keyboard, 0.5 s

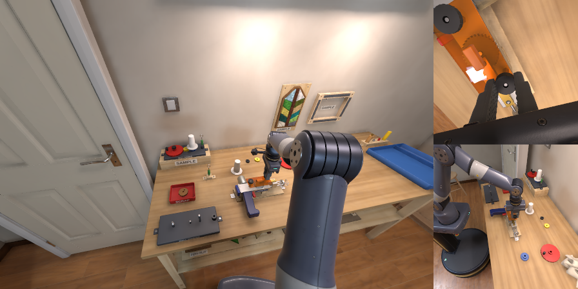R 259 572 508, 0 100 0, 0 0 100, 24. Base. Camera 1501, 0 59 81, 100 0 0

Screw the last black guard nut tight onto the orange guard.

> r1 z15
